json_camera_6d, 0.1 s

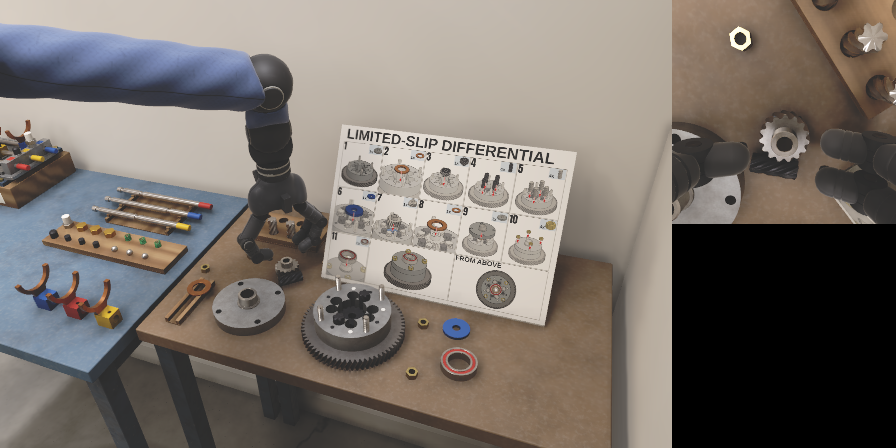R -101 55 1111, 5 82 58, 87 -32 37, 48, tips 0 -36 159, 15 35 160, -15 34 160. Base. Camera 1524, -6 -82 -57
{"arm": {"position": [-0.101, 0.055, 1.111], "rotation": [-0.485, -0.483, 0.729, 0.873, -0.317, 0.371], "gripper": 0.048, "thumb": [0.000, -0.036, 0.159], "index": [0.015, 0.035, 0.160], "middle": [-0.015, 0.034, 0.160]}, "base": [0.000, 0.000, 0.000]}

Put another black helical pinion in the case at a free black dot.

{"arm": {"position": [-0.101, 0.063, 1.120], "rotation": [-0.485, -0.483, 0.729, 0.873, -0.317, 0.371], "gripper": 0.049, "thumb": [0.000, -0.037, 0.159], "index": [0.015, 0.035, 0.160], "middle": [-0.015, 0.035, 0.160]}, "base": [0.000, 0.000, 0.000]}
